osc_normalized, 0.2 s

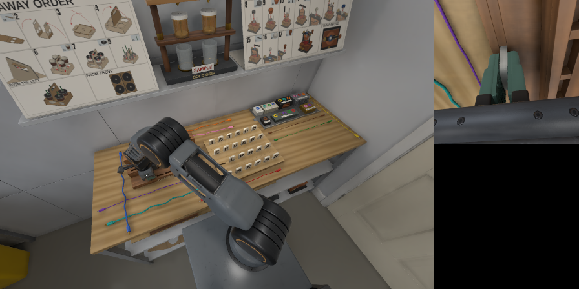R 505 284 50, 0 0 -100, 100 1 0, 7. Base. Camera 9 138 804, 57 -24 -79, -38 -92 0

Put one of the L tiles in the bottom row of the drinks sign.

[-0.002, 0.002, 0.002, 0.000, 0.000, 0.000, 0.55, 0.000, 0.000, 0.000]
